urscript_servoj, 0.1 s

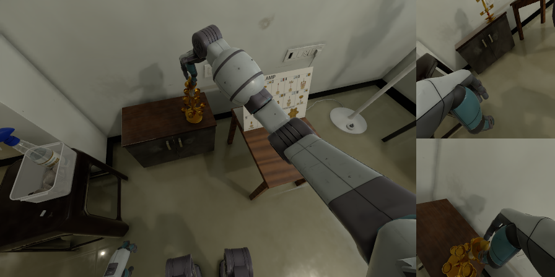R joints 84 13 -37 79 33 -74 7, 918 -2 704, 1 0 -100, 88 47 1, 16, tips 21 34 153, 24 85 155, 9 56 87. L joints -22 15 9 116 21 -23 -4, 200 339 336, -1 0 -100, -100 0 1, 45, tips 21 -25 153, 30 -91 154, 6 -91 154. Torso joints 280. Base. Head -7 58. Camera 246 -8 1214, 52 -6 -85, -12 -99 0
servoj([1.4638, 0.2323, -0.6521, 1.3830, 0.5793, -1.2918, 0.1159]) # right
rq_move(220) # right
set_thumb([0.021, 0.034, 0.153]) # right
set_index([0.024, 0.085, 0.155]) # right
set_middle([0.009, 0.056, 0.087]) # right
servoj([-0.3864, 0.2532, 0.1611, 2.0267, 0.3666, -0.3973, -0.0746]) # left
rq_move(158) # left
set_thumb([0.021, -0.025, 0.153]) # left
set_index([0.030, -0.091, 0.154]) # left
set_middle([0.006, -0.091, 0.154]) # left
set_torso([0.280])
set_base([0.000, 0.000, 0.0000])
set_head([-0.1216, 1.0139])

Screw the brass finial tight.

rq_move(228) # right
set_thumb([0.007, 0.038, 0.153]) # right
set_index([0.038, 0.080, 0.155]) # right
rq_move(157) # left
set_base([0.000, 0.000, 0.0001])
set_head([-0.1188, 1.0139])
